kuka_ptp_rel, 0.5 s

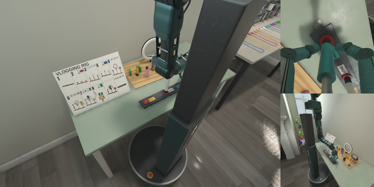R joints 91 1 84 16 -48 154, 98 -363 82, 0 0 -100, -31 95 0, 37, tips 0 -27 152, 23 14 152, -23 13 152. Torso joints 838. Base. Camera -230 463 846, 46 -47 -76, -72 -70 0

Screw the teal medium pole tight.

PTP_REL {A1 6.68, A2 8.72, A3 -11.03, A4 21.49, A5 -29.73, A6 -58.10}
GRIP(38.8)
SET_thumb({thumb_x 0.0, thumb_y -1.0, thumb_z -0.1})
